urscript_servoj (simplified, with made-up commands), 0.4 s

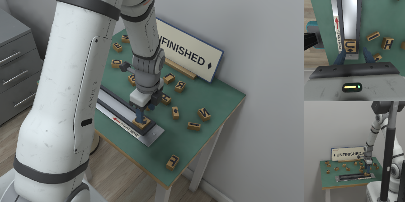R joints -19 32 126 1 22 -79, 458 136 58, 0 0 -100, 99 13 0, 54. Torso joints 569. Camera 36 -217 745, 52 41 -75, 66 -75 5
servoj([-0.3274, 0.5572, 2.1942, 0.0089, 0.3850, -1.3808])
rq_move(130)
set_torso([0.569])

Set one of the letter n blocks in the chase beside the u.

servoj([-0.1638, 0.6281, 2.0128, 0.0095, 0.4969, -2.0194])
